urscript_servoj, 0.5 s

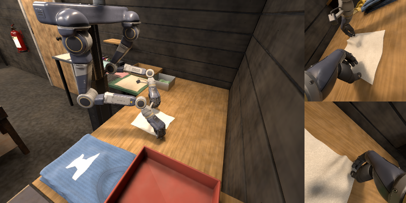R joints -34 1 8 83 -23 -50 37, 457 -70 817, 5 0 -100, 100 -2 5, 10, tips 15 35 123, 21 60 125, 4 61 125, -13 57 122, -28 59 110. L joints 24 -27 -10 110 31 -66 -69, 301 135 854, 2 -2 -100, -71 70 -2, 29, tips 16 -24 125, 21 -69 125, 4 -68 125, -13 -69 121, -28 -71 110. Torso joints 711. Base. Camera 674 -651 1469, -36 75 -55, 89 46 5
servoj([-0.5942, 0.0105, 0.1322, 1.4512, -0.3979, -0.8655, 0.6442]) # right
rq_move(228) # right
set_thumb([0.015, 0.035, 0.123]) # right
set_index([0.021, 0.060, 0.125]) # right
set_middle([0.004, 0.061, 0.125]) # right
set_ring([-0.013, 0.057, 0.122]) # right
set_little([-0.028, 0.059, 0.110]) # right
servoj([0.4261, -0.4756, -0.1729, 1.9220, 0.5435, -1.1533, -1.2085]) # left
rq_move(177) # left
set_thumb([0.016, -0.024, 0.125]) # left
set_index([0.021, -0.069, 0.125]) # left
set_middle([0.004, -0.068, 0.125]) # left
set_ring([-0.013, -0.069, 0.121]) # left
set_little([-0.028, -0.071, 0.110]) # left
set_torso([0.711])
set_base([0.000, 0.000, 0.0000])

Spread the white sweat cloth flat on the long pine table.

servoj([-0.5936, 0.0095, 0.1327, 1.4486, -0.3981, -0.8628, 0.6447]) # right
rq_move(223) # right
set_thumb([0.015, 0.034, 0.124]) # right
set_ring([-0.013, 0.056, 0.122]) # right
servoj([0.4026, -0.1320, -0.3635, 1.7220, 0.4321, -1.1236, -0.8551]) # left
rq_move(181) # left
set_thumb([0.015, -0.025, 0.125]) # left
set_index([0.021, -0.069, 0.126]) # left
set_little([-0.028, -0.070, 0.110]) # left
set_base([0.000, 0.000, 0.0002])
